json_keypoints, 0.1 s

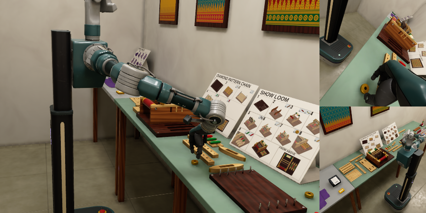R 383 -515 850, 0 1 -100, 1 100 1, 22, tips 15 21 125, 15 73 126, 6 43 74, -10 40 66, -21 39 59. Base. Camera -182 -1612 1348, 33 91 -25, 94 -33 5
{"arm": {"points": [383.0, -515.9, 970.5, 383.0, -536.1, 850.3, 383.3, -494.3, 850.6], "thumb": [15.2, 21.1, 124.6], "index": [15.1, 72.7, 125.5], "middle": [6.3, 43.2, 73.9], "ring": [-9.7, 40.4, 66.2], "little": [-20.9, 39.2, 59.4]}, "base": [0.0, 0.0, 0.000]}

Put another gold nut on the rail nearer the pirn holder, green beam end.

{"arm": {"points": [384.0, -515.5, 965.6, 383.9, -536.0, 845.5, 384.3, -493.9, 845.7], "thumb": [15.4, 20.9, 124.6], "index": [15.6, 72.6, 125.5], "ring": [-9.7, 40.4, 66.4], "little": [-21.1, 39.2, 58.9]}, "base": [0.0, 0.1, 0.000]}
